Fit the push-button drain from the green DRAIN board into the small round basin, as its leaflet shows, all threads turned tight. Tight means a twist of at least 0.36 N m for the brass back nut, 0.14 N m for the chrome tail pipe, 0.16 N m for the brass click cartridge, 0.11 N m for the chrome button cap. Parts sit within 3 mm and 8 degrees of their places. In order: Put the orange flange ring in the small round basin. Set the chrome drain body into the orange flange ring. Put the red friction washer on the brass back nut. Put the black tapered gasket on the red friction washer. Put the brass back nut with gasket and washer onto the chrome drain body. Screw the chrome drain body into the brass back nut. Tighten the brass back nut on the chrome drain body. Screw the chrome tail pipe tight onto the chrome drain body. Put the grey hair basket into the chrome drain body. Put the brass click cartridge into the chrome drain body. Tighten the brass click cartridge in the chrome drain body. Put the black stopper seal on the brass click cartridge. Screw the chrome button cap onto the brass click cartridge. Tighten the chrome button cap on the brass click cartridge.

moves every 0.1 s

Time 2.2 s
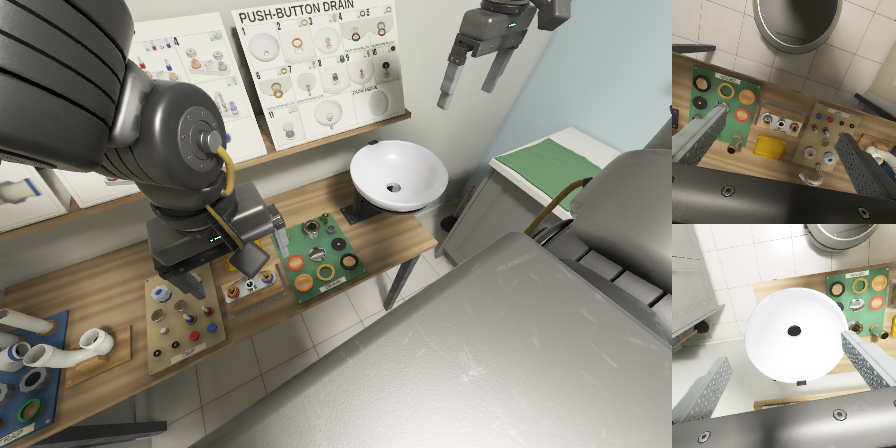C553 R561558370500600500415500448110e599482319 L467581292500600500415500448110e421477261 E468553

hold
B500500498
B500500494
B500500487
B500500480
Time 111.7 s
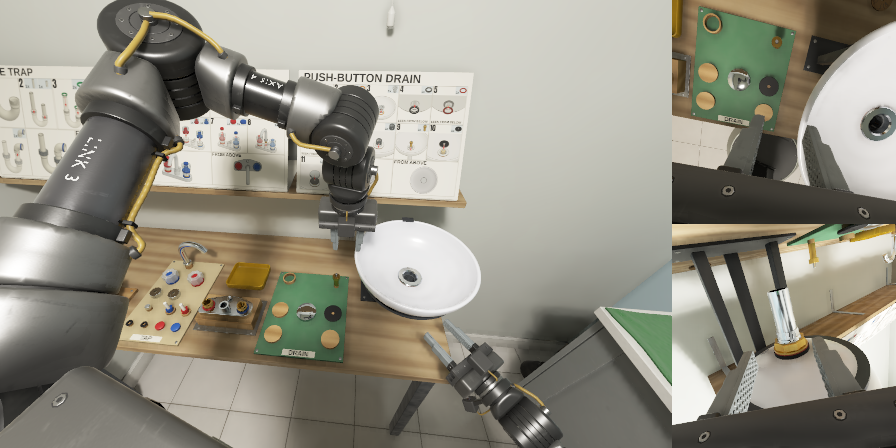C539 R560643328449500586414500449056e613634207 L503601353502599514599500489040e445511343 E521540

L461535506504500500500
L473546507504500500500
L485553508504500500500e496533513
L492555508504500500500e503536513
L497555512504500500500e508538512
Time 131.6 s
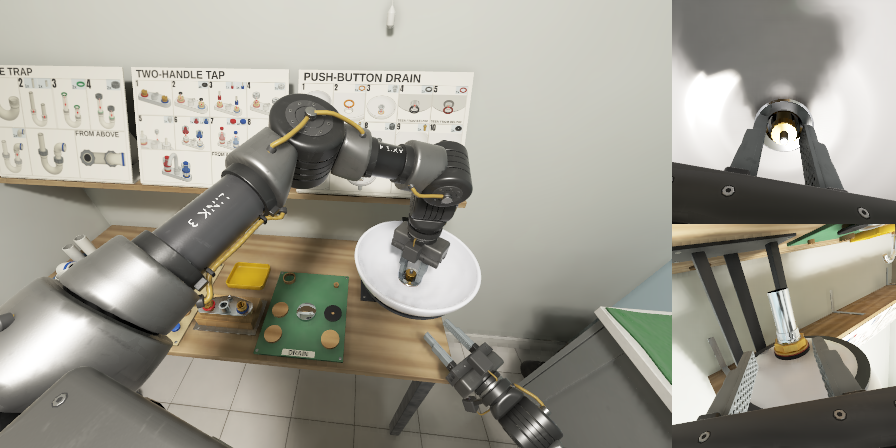C539 R559643327449500586414500449056e614634208 L546622350500600500580500440033e488534338 E521540

L500500500500442500500e500500500
L499500500500441500500e501501500
L499500500500442500500e500499500
L500500499500443500500e502499499
L500500500500442500500e501501500
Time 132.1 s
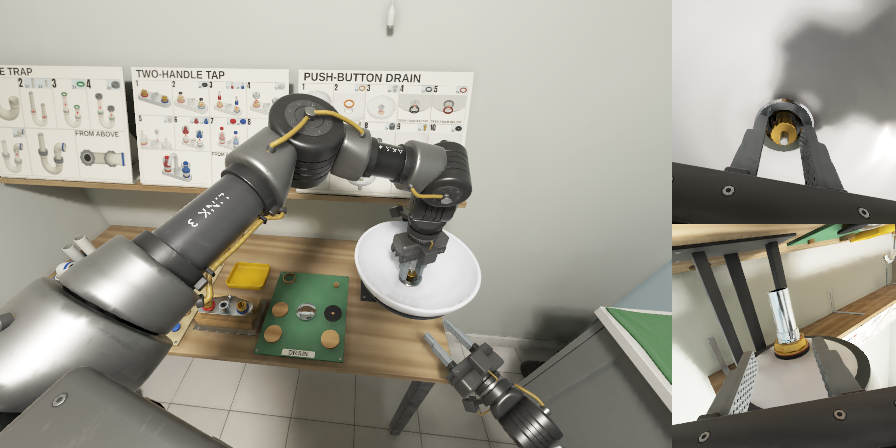C539 R560643327449500586414500449056e614634207 L546622350500600500592500538033e488534338 E521540

L500500500500442500500e501501500
L499500500500443500500e501498499
L500499500500443500500e501499499
L500500500500446500482e502500499
L500500500500465500500
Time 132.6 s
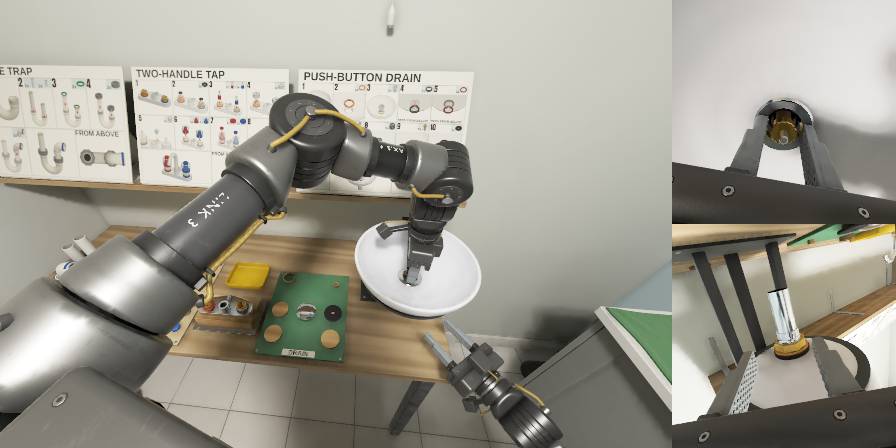C539 R559643327449500586414500449056e614634208 L546622350500600500516500599029e488533338 E521540

L500500500500491500500
L500500500500521500500
L500500500500544500500
L500500500500556500500e502487495
L500500500500558500500
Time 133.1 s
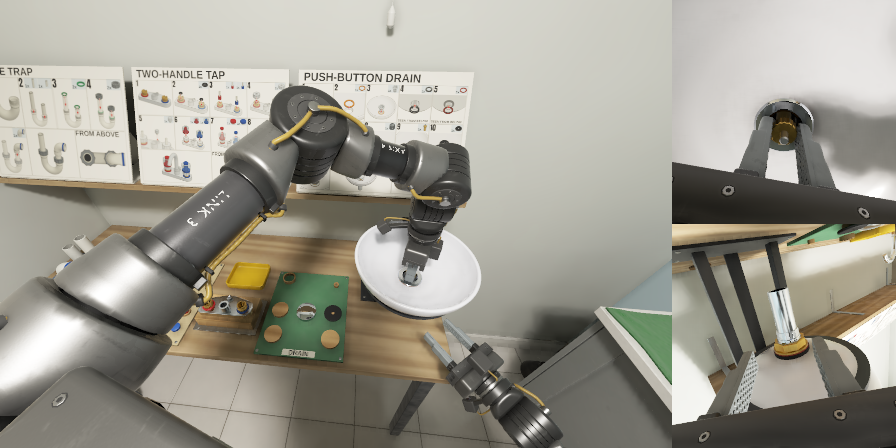C539 R560643327449500586414500449056e614634208 L546622350500600500553500585024e489530337 E521540

L500500500500558500500e504484492
L500500500500558500500
L500500500500558500500e503491495
L500500500500558500500e502497498
L500500500500558500500e501499499
